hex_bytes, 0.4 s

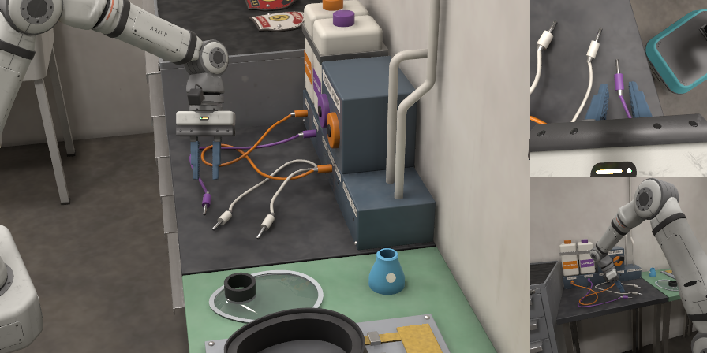R -150 815 1505, -4 88 -47, -100 -1 7, 28. Base. Camera 1677, -2 48 88, 100 4 0

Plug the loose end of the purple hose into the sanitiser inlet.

7987FC9C57FD7837F1BF1800800800
